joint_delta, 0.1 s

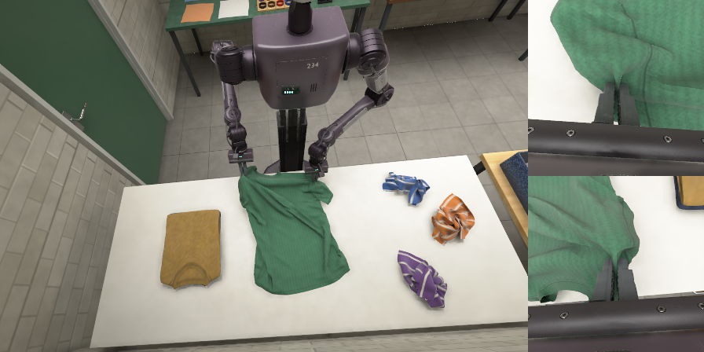R joints -66 12 7 135 -7 -41 18, 234 -266 973, 46 -1 -89, -1 -100 0, 5. L joints -15 30 -58 103 18 -64 45, 236 82 839, 21 0 -98, 0 -100 0, 4. Torso joints 943. Base. Camera 790 -112 2014, -45 -5 -89, 6 99 -9

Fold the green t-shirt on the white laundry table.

R495377597527370529476498 L532473453479538483494498 B500500500
